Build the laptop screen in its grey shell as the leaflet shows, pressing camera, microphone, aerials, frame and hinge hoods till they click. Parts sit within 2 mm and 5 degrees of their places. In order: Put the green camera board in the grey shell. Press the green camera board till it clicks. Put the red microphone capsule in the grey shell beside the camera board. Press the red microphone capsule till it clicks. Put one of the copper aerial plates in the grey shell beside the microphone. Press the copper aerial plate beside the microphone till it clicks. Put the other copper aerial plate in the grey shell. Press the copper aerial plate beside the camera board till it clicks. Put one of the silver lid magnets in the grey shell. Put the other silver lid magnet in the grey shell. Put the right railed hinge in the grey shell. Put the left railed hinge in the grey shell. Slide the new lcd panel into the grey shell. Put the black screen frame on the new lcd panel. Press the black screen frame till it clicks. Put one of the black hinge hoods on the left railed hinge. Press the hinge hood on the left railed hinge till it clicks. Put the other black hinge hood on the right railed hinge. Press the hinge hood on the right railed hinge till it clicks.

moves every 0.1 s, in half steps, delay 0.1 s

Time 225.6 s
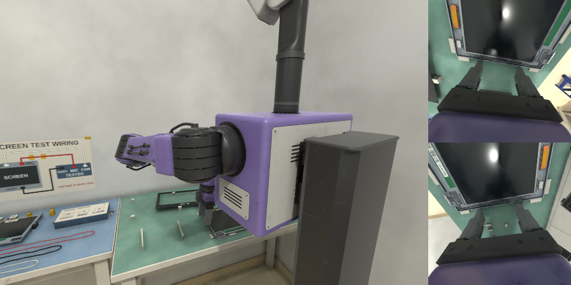C512 R558624475509600502465501594043e629537478 L488623445492600495539499408045e435533395

R390464506498538511500e432518528 L423466442509460486500
R381470508498542511500e424524527 L418474439510456485500
R385474510497544512500 L419478437510454485500
R390480513499544513500 L421486438510454488500
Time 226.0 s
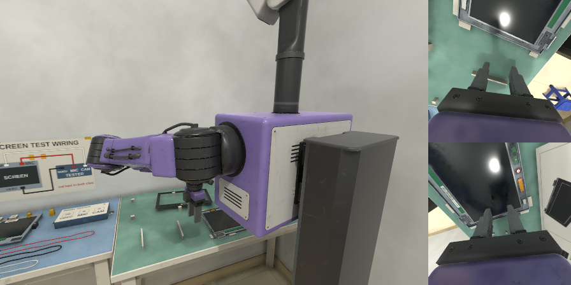C512 R540618476504600500487501599034e617540483 L476618436501600500560500420044e423532375

R396482515501546513500 L421490438510454488500
R401488518503546514500 L419494437512456489500
R406490518503544514500 L417496436514456490500
R412492523503544514500 L417498436515456491500
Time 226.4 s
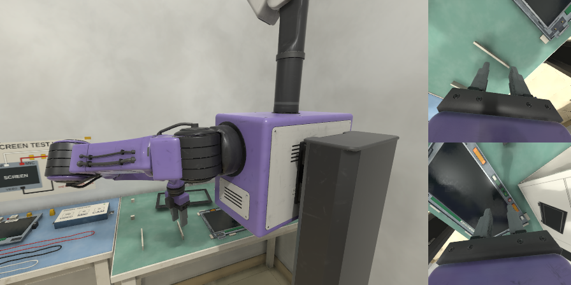C512 R522615479497600500514501599034e605543485 L462616426507599508579499438044e418531351

R417494526504544512500 L419500437514454492500
R425496528506544513500 L419500437514454492500
R430498532507544511500e457524494 L419500437516454494500
R438500534507544511500 L419500437516456494500
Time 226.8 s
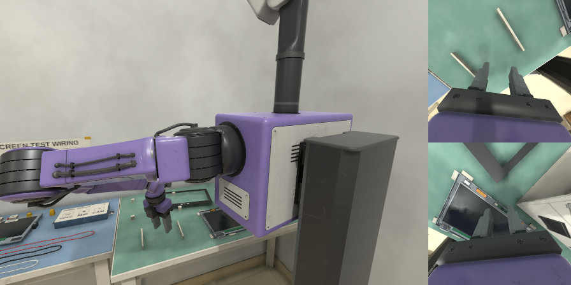C512 R508614483490599504538501592034e596546485 L448616415508598519592500461044e421529328

R444502536507544511500 L419502437517456496500
R450502537509544513500 L419502437515456498500
R455504540510544511500 L418502439517454499500
R461504544511546509500 L421498441517456499500
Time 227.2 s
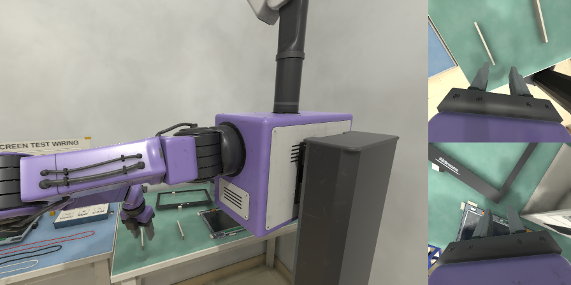C512 R499615489486598510561500579034e589550483 L434616404504595530599500487044e429526310

R465504544509546508500 L427498444516458501500e546484435
R470506547511544509500 L433496448513464501500e543482447
R476508549511544509500 L441496455511468502500
R482512550512544507500 L462496471509478501500
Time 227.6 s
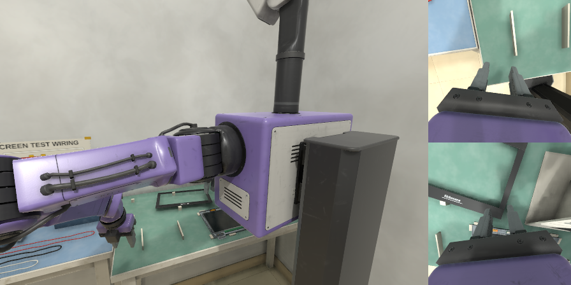C512 R493615496485597520580500560034e584551482 L422616395496592539599500511044e437523300

R489514555511544505500 L481498485
R495516556511544505500
R501518558511544505500
R504520550511538505500
